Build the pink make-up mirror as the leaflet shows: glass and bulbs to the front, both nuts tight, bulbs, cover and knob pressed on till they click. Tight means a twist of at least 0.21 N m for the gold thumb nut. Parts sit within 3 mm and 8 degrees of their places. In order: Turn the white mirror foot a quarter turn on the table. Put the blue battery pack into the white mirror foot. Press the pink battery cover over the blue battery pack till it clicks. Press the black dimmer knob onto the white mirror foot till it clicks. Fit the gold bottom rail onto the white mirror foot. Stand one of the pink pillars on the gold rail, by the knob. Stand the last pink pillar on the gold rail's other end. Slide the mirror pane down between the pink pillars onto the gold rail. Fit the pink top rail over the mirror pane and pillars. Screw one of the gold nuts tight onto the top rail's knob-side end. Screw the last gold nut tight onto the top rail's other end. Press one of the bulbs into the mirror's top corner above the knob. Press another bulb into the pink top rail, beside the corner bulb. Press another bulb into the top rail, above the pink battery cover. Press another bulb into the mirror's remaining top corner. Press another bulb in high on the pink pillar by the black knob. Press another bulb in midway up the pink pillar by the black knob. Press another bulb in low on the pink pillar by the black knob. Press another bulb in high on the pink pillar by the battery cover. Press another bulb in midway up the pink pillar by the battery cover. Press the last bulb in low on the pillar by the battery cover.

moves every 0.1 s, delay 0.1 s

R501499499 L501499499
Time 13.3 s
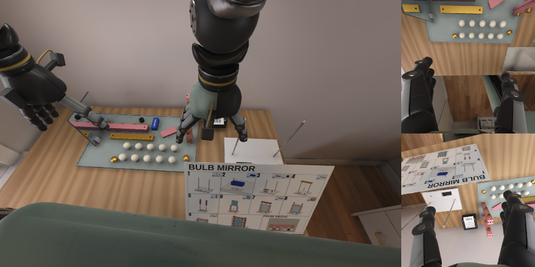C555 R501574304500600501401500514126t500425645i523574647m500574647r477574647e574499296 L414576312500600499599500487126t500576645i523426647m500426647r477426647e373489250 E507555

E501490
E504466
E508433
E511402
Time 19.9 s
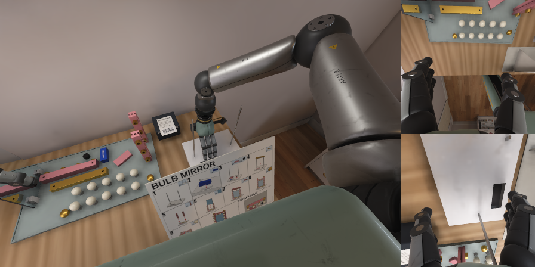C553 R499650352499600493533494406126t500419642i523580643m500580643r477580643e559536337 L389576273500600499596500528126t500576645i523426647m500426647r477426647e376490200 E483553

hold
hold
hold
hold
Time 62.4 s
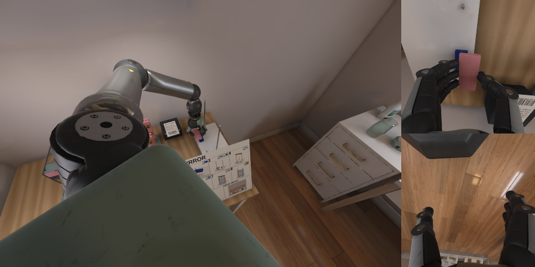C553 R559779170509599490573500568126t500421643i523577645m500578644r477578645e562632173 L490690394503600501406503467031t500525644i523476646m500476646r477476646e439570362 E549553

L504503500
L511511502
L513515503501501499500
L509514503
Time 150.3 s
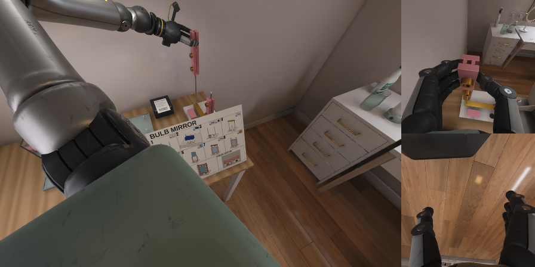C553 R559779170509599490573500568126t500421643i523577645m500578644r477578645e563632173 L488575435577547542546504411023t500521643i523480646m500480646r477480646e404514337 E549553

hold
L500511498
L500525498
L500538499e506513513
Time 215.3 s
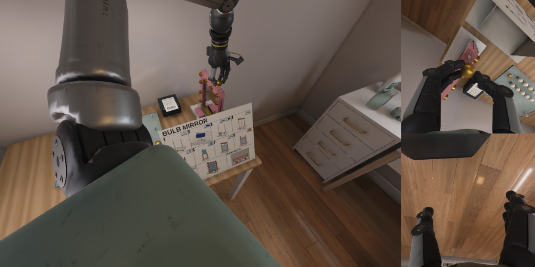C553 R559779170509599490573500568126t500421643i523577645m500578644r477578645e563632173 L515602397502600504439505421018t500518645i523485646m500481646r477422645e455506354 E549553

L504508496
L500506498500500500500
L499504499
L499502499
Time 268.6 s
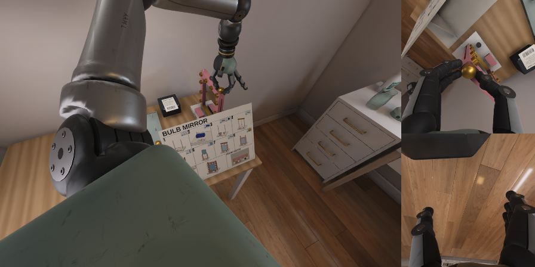C553 R559779170509599490573500568126t500421643i523577645m500578644r477578645e562632173 L519608397499600499408500540024t500522645i523481647m500481647r477399630e459515359 E549553

L499499498i500505500m500501499
Li500506500
Li500506500
Li500506500
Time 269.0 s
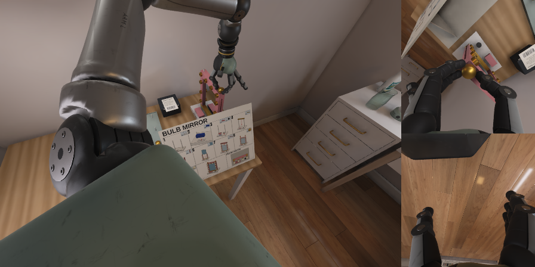C553 R559779170509599490573500568126t500421643i523577645m500578644r477578645e562632173 L519608397499600499408500540025t500523645i523487647m500481647r477398630e459515359 E549553

Li500506500
Li500506500
Lt500489496i500508496m500508497r500501500
Lt500482493i500512493m500514495r500504503
Lt500481493i500513493m500515495r500507506
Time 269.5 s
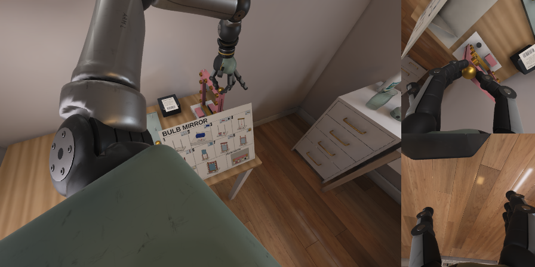C553 R559779170509599490573500568126t500421643i523577645m500578644r477578645e562632173 L519608396499600499408500540022t500522645i523493647m500482646r477400632e459515359 E549553

Lt500480492i500514493m500517494r500506505
Lr500504503
Lr500504502
Lr500503502
Lr500503502
L500498499r500505503
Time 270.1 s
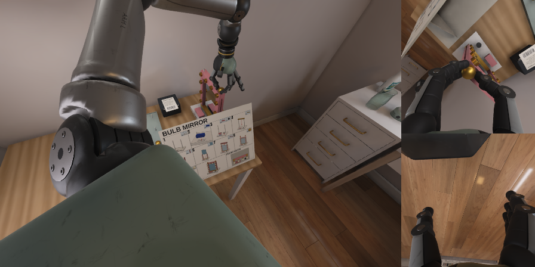C553 R559779170509599490573500568126t500421643i523577645m500578644r477578645e562632173 L519608396499600499408500540020t500520644i523493646m500482646r477413641e458515359 E549553

L500497499r500503502
hold
Lr500502501
Lr500501500
hold
L500498499501511500500r500502501
L501498498501529500500r500504502
L502497498500531500500t500479491i500515493m500518493
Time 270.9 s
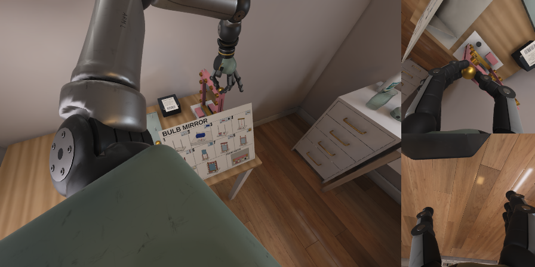C553 R559779170509599490573500568126t500421643i523577645m500578644r477578645e562632173 L519608396499600500414500551020t500520644i523493646m500482646r477416642e459515359 E549553

L501498499500518500500t500477489i500516492m500520492r500503501
Lt500474487i500518490m500522490r500503501
Lt500473487i500519490m500523490r500503501
hold
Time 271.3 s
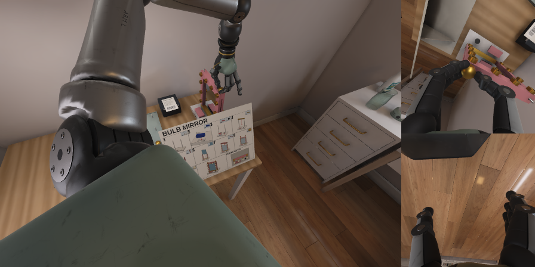C553 R559779170509599490573500568126t500421643i523577645m500578644r477578645e562632173 L519608396499600499427500569019t500520644i523494646m500483646r477421644e460513358 E549553

L501498498500507500500
L501498498500518500500
L501498498500519500500
L501498498501511500500
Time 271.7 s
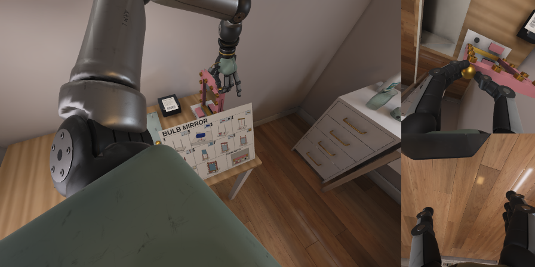C553 R559779170509599490573500568126t500421643i523577645m500578644r477578645e562632173 L520608396499600499439500579019t500519644i523494646m500483646r477422645e460513357 E549553

hold
hold
L501498498500512500500
L501498497500522500500
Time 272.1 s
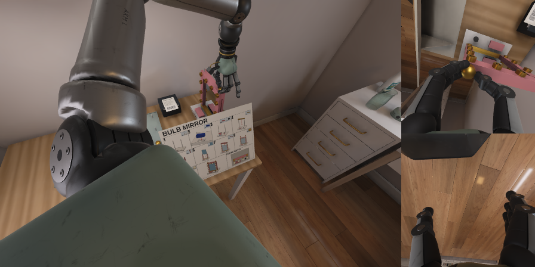C553 R559779170509599490573500568126t500421643i523577645m500578644r477578645e562632173 L520608396499600500445500583019t500520644i523494646m500483646r477422645e460512357 E549553

L501497498500517500500
L501498498
hold
hold
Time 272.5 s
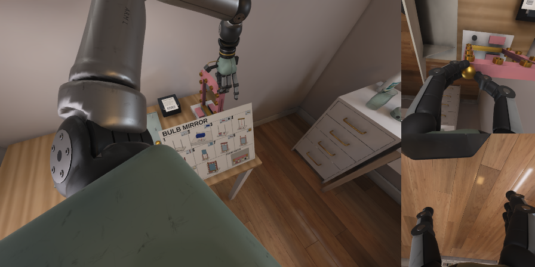C553 R559779170509599490573500568126t500421643i523577645m500578644r477578645e562632173 L520608396499600499461501592019t500520644i523494646m500483646r477422645e461511357 E549553

L501498498501513500500
L502498497501523500500
L501498497500517500500
L501497498500507500500
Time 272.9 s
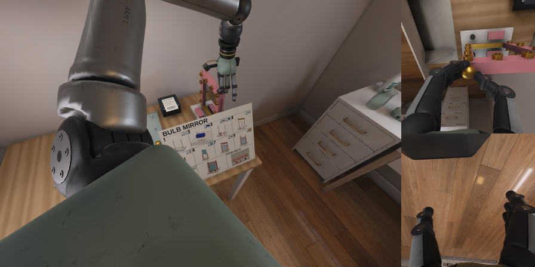C553 R559779170509599490573500568126t500421643i523577645m500578644r477578645e562632173 L520608396499600499478500598019t500520644i523494646m500483646r477422645e461510356 E549553

hold
L501498498m500524489
Lt500479491i500514493m500518492
Lt500493498i500505498m500506498
L500498499500500500500t500501500i500499500m500499500
hold
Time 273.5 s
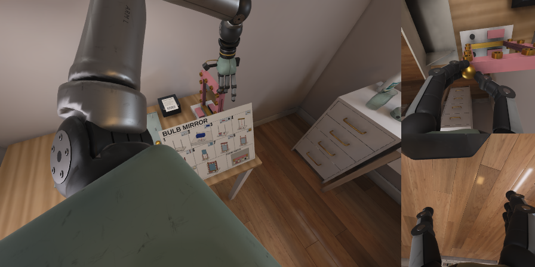C553 R559779170509599490573500568126t500421643i523577645m500578644r477578645e562632173 L520608396499600499480501598020t500520644i523493646m500482646r477422645e462509356 E549553

hold
Lt500500499i500500499m500500499
Lt500502500i500498500m500498500
Lt500507500i500491500m500493500r500492496
Lt500509500i500485499m500491500r500484491
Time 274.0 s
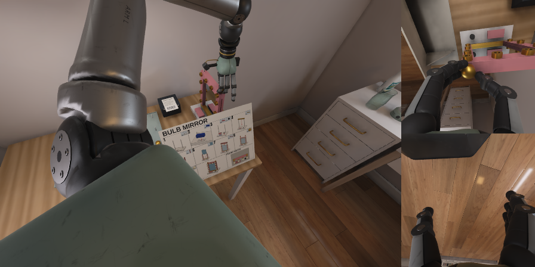C553 R559779170509599490573500568126t500421643i523577645m500578644r477578645e562632173 L520608396499600499480501598025t500523644i523490646m500480646r477422645e462509356 E549553

Lt500506500i500481499m500495500r500484490
L499497498t500501500i500490500m500501500r500485490
L499488499t500502500i500495501m500500501r500490493
L496477499t500501500m500499500r500494495e495494496
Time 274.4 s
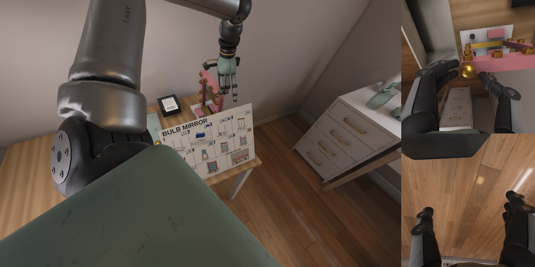C553 R559779170509599490573500568126t500421643i523577645m500578644r477578645e562632173 L520608396499600499480501598038t500529644i523474646m500473646r477404635e461509356 E549553

L485472498499499496500t500500501m500499500e476494496
L470474498498497492500t500499500r500498498e455498496
L452487500497495490500e435511496
L440502500496493488500t500499500
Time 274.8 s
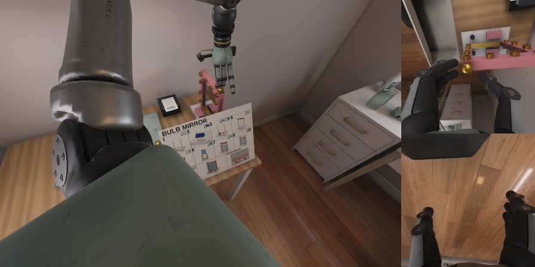C553 R558779170509599490573500568126t500421643i523577645m500578644r477578645e562631173 L514597396505600498479503598039t500530645i523472647m500473647r477401632e450507354 E549553

L440517500496492490500r500496496
L445526499496491493500e442536490
L455530497497491496500e458528489
L463529495498492498500r500498498e468527490
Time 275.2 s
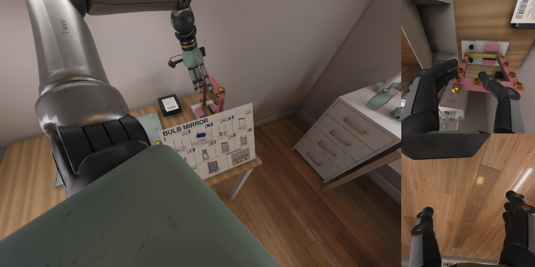C553 R560778170509599490573500568126t500421643i523577645m500578644r477578645e563631173 L490603396521598493469513594038t500529645i523472647m500473647r477400631e420521351 E549553

L466530494498493499500e475522490
L468532492498492500500e480512489
L467534491498492502500e486496488
L466539487498491503500e491489489
